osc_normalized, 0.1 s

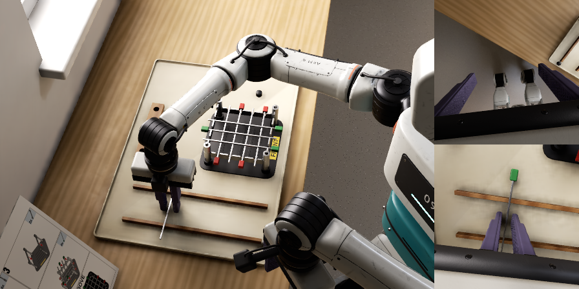R 511 -384 17, 0 0 -100, -79 61 0, 20. L 441 24 263, 0 0 -100, 0 -100 0, 128. Camera 704 362 1260, -24 -55 -80, -90 44 -4

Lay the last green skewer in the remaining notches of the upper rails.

[0.000, 0.000, 0.000, 0.000, 0.000, 0.000, 1.00, 0.000, 0.000, 0.000, 0.000, 0.000, 0.000, -1.00]
